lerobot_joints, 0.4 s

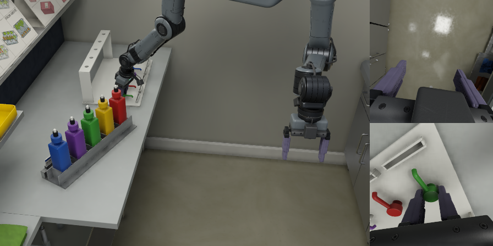R joints -7 4 101 46 -12 -36 -7, -59 -608 35, 2 -26 -97, 100 9 0, 28. L joints -18 3 9 124 20 -98 -2, 343 352 359, 16 7 -99, 42 -91 0, 94. Torso joints 776. Base. Camera 1348 507 1183, -70 -38 -60, -48 87 1
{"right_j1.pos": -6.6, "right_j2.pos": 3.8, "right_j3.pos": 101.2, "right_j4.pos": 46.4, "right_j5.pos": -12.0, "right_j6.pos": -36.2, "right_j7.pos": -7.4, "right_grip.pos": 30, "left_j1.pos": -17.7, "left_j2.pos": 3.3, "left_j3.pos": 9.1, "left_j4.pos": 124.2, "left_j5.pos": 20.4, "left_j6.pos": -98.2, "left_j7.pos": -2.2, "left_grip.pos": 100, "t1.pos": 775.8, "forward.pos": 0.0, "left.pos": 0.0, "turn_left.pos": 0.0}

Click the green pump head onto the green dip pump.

{"right_j1.pos": -7.1, "right_j2.pos": 1.1, "right_j3.pos": 99.8, "right_j4.pos": 53.3, "right_j5.pos": -14.0, "right_j6.pos": -40.7, "right_j7.pos": -7.9, "right_grip.pos": 0, "left_j1.pos": -17.7, "left_j2.pos": 3.3, "left_j3.pos": 9.1, "left_j4.pos": 124.2, "left_j5.pos": 20.4, "left_j6.pos": -98.2, "left_j7.pos": -2.2, "left_grip.pos": 100, "t1.pos": 775.8, "forward.pos": 0.0, "left.pos": 0.0, "turn_left.pos": 0.0}
